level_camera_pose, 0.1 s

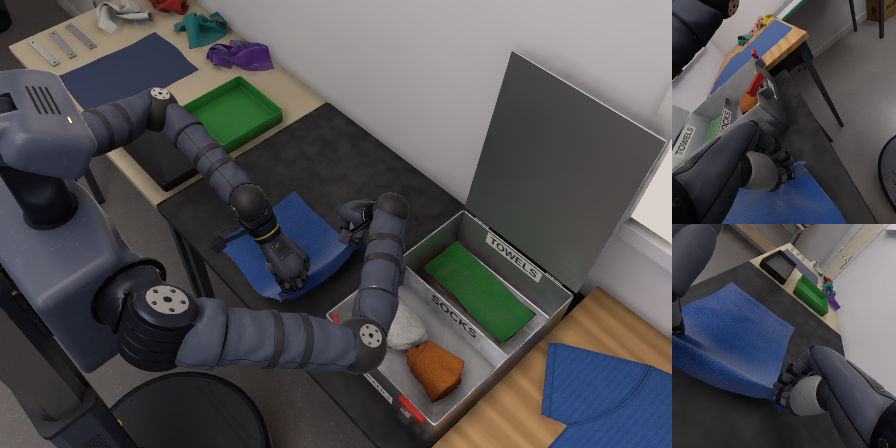R 23 1175 863, 0 100 0, -60 0 80, 0, tips 15 37 125, 21 52 126, 5 54 126, -12 47 122, -28 49 109. L -122 1175 732, 0 100 0, -73 0 69, 0, tips 14 -37 126, 21 -52 126, 3 -49 125, -13 -47 121, -28 -49 109. Base. Camera 2062, -1 79 61, 100 1 0
R506794466500600500440500580000t500500500i500500500m500500500r500500500l500500500 L469794433500600500427500569000t500500500i500500500m500500500r500500500l500500500 B500500500

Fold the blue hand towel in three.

R506796466503600496440505580000t503535483i498481491m500489495 L469796433504600496427506568000t505464483i498520491m501508496r500500501
